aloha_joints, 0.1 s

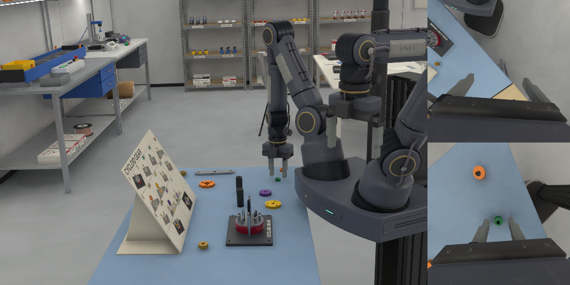R joints 65 15 -19 140 21 6 -140, 92 -420 28, 0 0 -100, -61 79 0, 42. L joints -21 -11 -22 96 -24 93 15, 311 350 383, 0 0 -100, -31 95 0, 110. Torso joints 583. Base. Camera 1034 1340 775, -35 -89 -29, -93 38 -5
[-0.359, -0.195, -0.383, 1.681, -0.420, 1.628, 0.270, 1.00, 1.130, 0.270, -0.324, 2.444, 0.363, 0.104, -2.436, 0.39, 0.583, 0.000, 0.000, 0.000]

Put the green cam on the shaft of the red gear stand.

[-0.359, -0.195, -0.383, 1.681, -0.420, 1.628, 0.270, 1.00, 1.220, 0.317, -0.228, 2.437, 0.389, 0.056, -2.467, 0.39, 0.583, 0.000, 0.000, 0.000]
